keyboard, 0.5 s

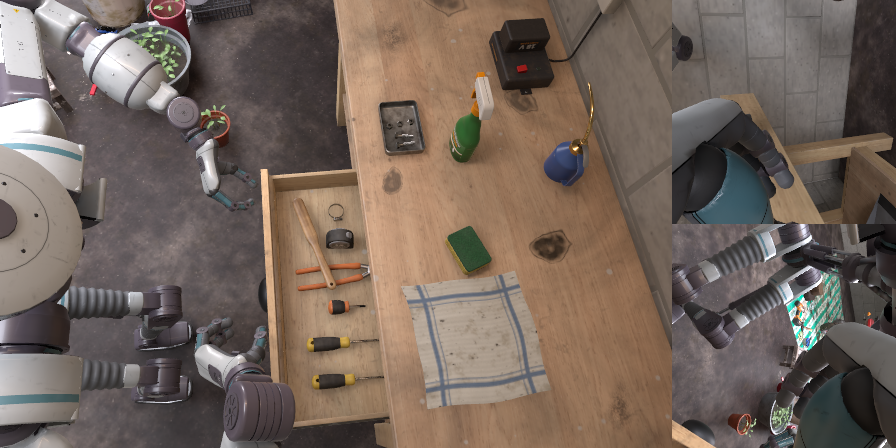R -156 950 164, 22 70 68, -97 21 9, 46, tips 21 25 153, 30 91 154, 6 91 154. L -206 1181 574, 81 57 -14, 17 0 99, 35, tips 21 -30 153, 29 -85 155, 6 -86 154. Camera 1217, 2 92 38, 100 -2 0

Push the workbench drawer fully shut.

L> d83 f1 x18 thumb 0 -5 0 index 0 9 0 middle 0 6 0
